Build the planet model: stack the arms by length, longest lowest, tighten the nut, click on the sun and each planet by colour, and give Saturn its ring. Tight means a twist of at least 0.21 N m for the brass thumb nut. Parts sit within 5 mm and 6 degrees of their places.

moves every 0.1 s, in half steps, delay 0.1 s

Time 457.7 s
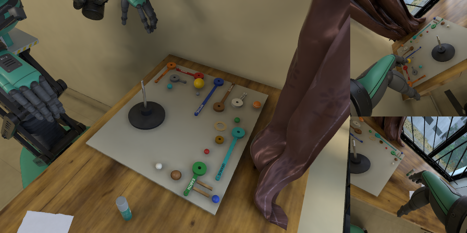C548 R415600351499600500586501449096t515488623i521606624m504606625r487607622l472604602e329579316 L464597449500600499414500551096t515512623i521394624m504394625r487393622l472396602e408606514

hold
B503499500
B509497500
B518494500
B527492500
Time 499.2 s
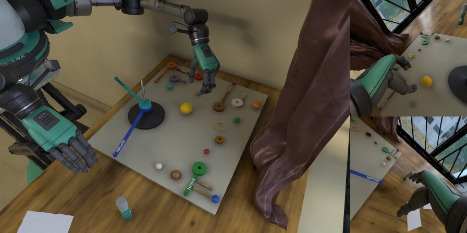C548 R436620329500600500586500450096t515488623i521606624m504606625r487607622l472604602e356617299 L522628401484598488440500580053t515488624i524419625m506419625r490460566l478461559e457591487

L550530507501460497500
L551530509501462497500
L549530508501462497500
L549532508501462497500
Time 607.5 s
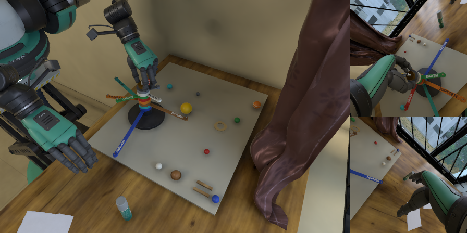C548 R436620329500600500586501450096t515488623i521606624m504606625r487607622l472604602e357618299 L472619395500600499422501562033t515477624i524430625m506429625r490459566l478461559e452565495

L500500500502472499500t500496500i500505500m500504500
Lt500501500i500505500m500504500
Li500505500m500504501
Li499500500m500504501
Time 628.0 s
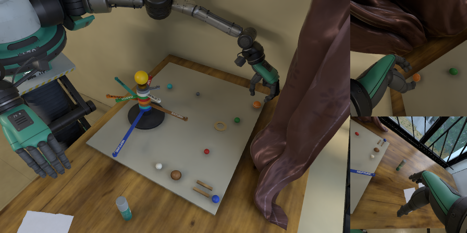C548 R423620327500600500572500431096t515488623i521606624m504606625r487607622l472604602e339617318 L579644404500600500415500552037t515479625i524427626m507427625r490460566l479461560e484579453

L500540500
L500534500
L500522500t500497500i500504500m500503500
L500510500t500494500i500506500m500505500
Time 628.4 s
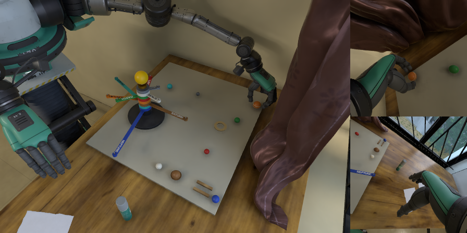C548 R423620327500600500572501431096t515488623i521606624m504606625r487607622l472604602e339617317 L579651404500600500414500552036t515479625i524428626m507428625r490460566l479461560e484584450

Li500506500m500505500
L500500500t500495500i500506500m500505500
Lt500495500i500506500m500505500
Lt500498500m500505500
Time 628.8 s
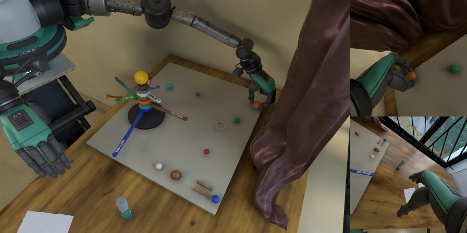C548 R423620327500600500572500431096t515488623i521606624m504606625r487607622l472604602e339617318 L579652404500600500414500552023t515473625i524435626m507435625r490460566l479461560e484584449

Lt500500499i500501499m500505500
Lt500495499i499504499m500501499
Lt501490498i499505499m500502499r500500499l500500498
Lt501489498r500500497
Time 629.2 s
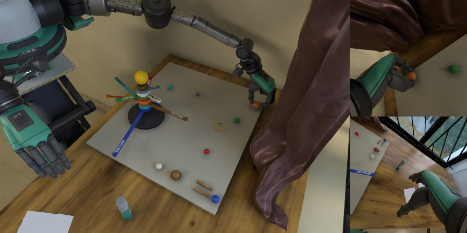C548 R423620327500600500572501431096t515488623i521606624m504606625r487607622l472604602e339617318 L579652404500600500414500552022t515473625i524436626m507436625r490460566l479461559e484584449

Li500505499l501500497
Lt501491498i499506498r500500497
Lm499503498r500500497l501499497
R499500496 L500498500
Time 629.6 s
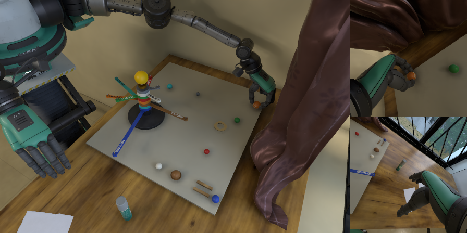C548 R423620327500600500572501431096t515488623i521606624m504606625r487607622l472604602e339617318 L579652404500600500414500552021t515472625i524436626m506436625r490460562l479461556e484584449

R498502480500494500500 L500484500r500500497l500500498
R495506456500486500500 L497468497499502498500l500500498
R491510423500478500500 L485446479499512498500t501490498r500499498
R488512399499470498500 L471434459500524500500r500499498l500499498
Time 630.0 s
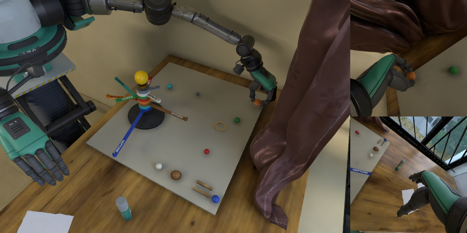C548 R422621318499600500578501438096t515488623i521606624m504606625r487607622l472604602e332616316 L578646403501600500416500555021t515472625i524436626m506437625r490460559l479460553e484579453

R487512389499468498500 L451440436501532502500i499507498e500456515
R486514395499470498500 L433458425501536502500r500499498e499460517
R490512419499476498500 L424470423498538501500l500499499e500466519
R494506447499484498500 L419476427498538501500t501489497m500504499r499499499
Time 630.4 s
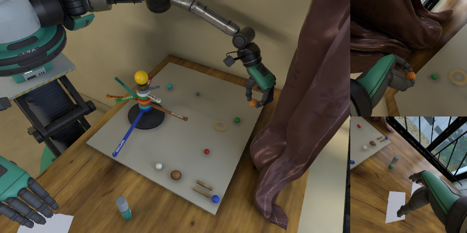C548 R419624298500600501590500456096t515488623i521606624m504606625r487607622l472604602e322613315 L565636388501600500432500574021t515472625i524436626m506437625r490459557l478459552e484571457

R497500476 L414480430499538503500r499499499
R498500492498498501500 L408482434499536503500r500498499
R500500500 L406486439501536502500i499508498e497486509
L402486440501538502500e497484503
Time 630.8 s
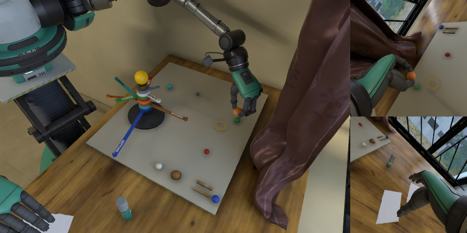C548 R419624294500600500591500459096t515488623i521606624m504606625r487607622l472604602e321612315 L546632374501600500454500589020t515472624i524436626m506437625r490457556l478458551e484568459

L401488445501538502500e497488503
L398488448499538503500e499494503
L397488452499536503500e499492498
L396488455498536501500e499490496
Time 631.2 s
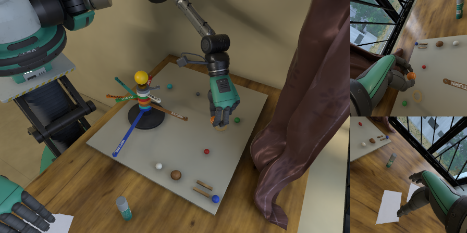C548 R419624294500600500591500459096t515488623i521606624m504606625r487607622l472604602e321612315 L525630363500600500481500598020t515472624i524436626m506437625r490457556l478458551e484565460

L395490459498538501500e500492492
L394490462499538503500
L393492466501536502500
L392494469501536502500
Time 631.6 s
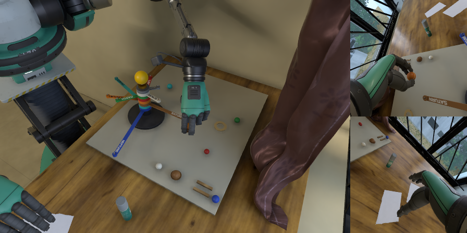C548 R419624294500600500591500459096t515488623i521606624m504606625r487607622l472604602e321612315 L502628355501600500508500600020t515472624i524436626m506437625r490457556l478458551e484564458

L391492471501538502500
L389492474501538502500e499496475
L388494476500536500500e497492471
L389494478498536501500e497492470
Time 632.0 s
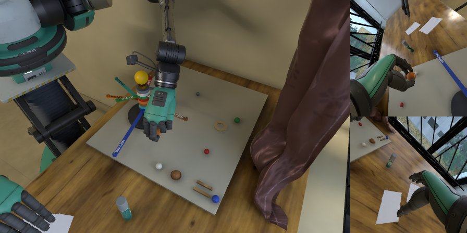C548 R419624294500600500591500459096t515488623i521606624m504606625r487607622l472604602e321612315 L479627349501600500534499594020t515472624i524436626m506437625r490457556l478458551e483563453

L388494482499536503500e496494468
L388492484501538502500
L387492487501538502500
L388494489501536502500
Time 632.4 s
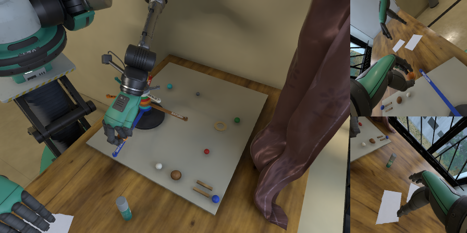C548 R419624294500600500591500459096t515488623i521606624m504606625r487607622l472604602e321612315 L455625346501600500559499581020t515472624i524436626m506437625r490457556l478458551e482562445

L387496493499536503500e490498455
L388494495498538501500
L390494496500536500500
L398496500501534502500
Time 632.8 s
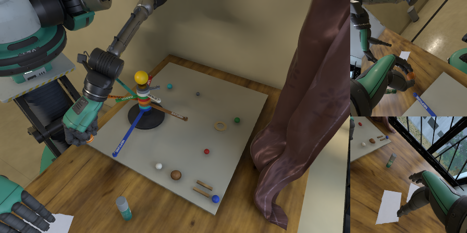C548 R419624294500600500591500459096t515488623i521606624m504606625r487607622l472604602e321612315 L431625345501600500578499562020t515472624i524436626m506437625r490457556l478458551e480562435

L421496501501526502500e486500462
L449498503500516500500e491498478
L475498501498506501500e495496489
hold
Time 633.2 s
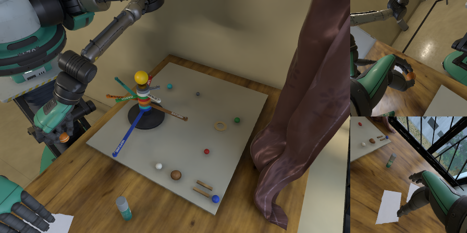C548 R419624294500600500591500459096t515488623i521606624m504606625r487607622l472604602e321612315 L419625345501600500586499551020t515472624i524436626m506437625r490457556l478458551e477562429

hold
hold
hold
B500500501
B499499506
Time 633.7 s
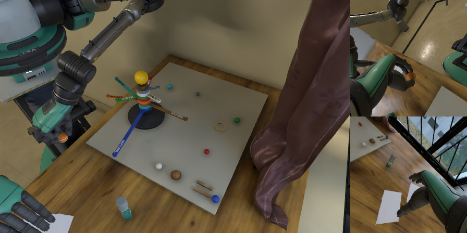C548 R419624294500600500591500459096t515488623i521606624m504606625r487607622l472604602e321612315 L419624345500600500586500552020t515472624i524436626m506437625r490457556l478458551e477562429

B498497516
B497496529
B495494541
L501498502 B494492551
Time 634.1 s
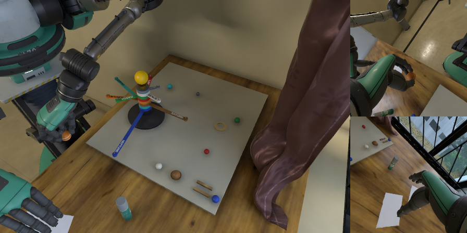C548 R425624298500600500593500464096t515488623i521606624m504606625r487607622l472604602e328612312 L422625348500600500582500557020t515472624i524436626m506437625r490457556l478458551e475562438

B493490560
B493490568
B492489574
B491488578
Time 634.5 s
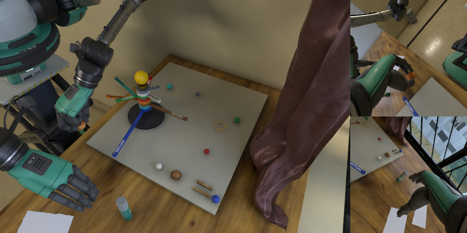C548 R443624311500600500598500482096t515488623i521606624m504606625r487607622l472604602e346612307 L431624360500600500571500571020t515472624i524436626m506437625r490457556l478458551e466562459

B491487580
B491487580
B492488578
B492489574
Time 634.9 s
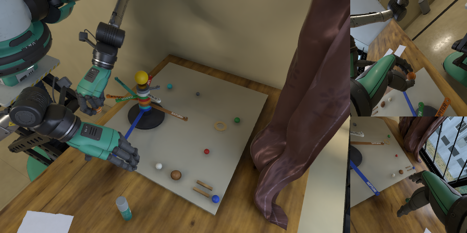C548 R462624331500600500600500505096t515488623i521606624m504606625r487607622l472604602e369612305 L439624377500600500552500585020t515472624i524436626m506437625r490457556l478458551e450562481

B493489569
B493490561
Lm501503499 B494492552
B495494542
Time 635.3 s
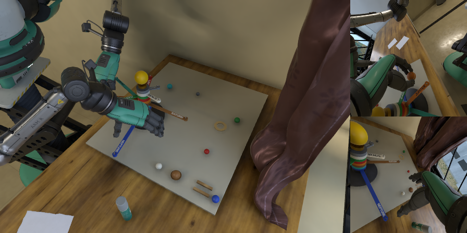C548 R474624352500600500597500524096t515488623i521606624m504606625r487607622l472604602e386612308 L443624392500600500535500594020t515472624i524436626m506437625r490457556l478458551e434562495

B497496531
B498497518
hold
hold
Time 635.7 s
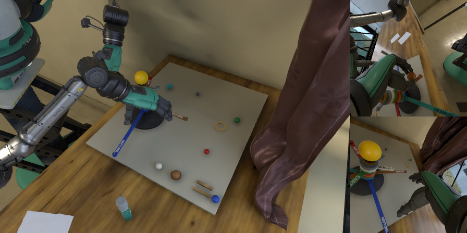C548 R478624361500600500595500532096t515488623i521606624m504606625r487607622l472604602e392612309 L443624398500600500527500596021t515472624i524436626m507437625r490457556l478458551e429562499

hold
hold
L497498505
L496496508
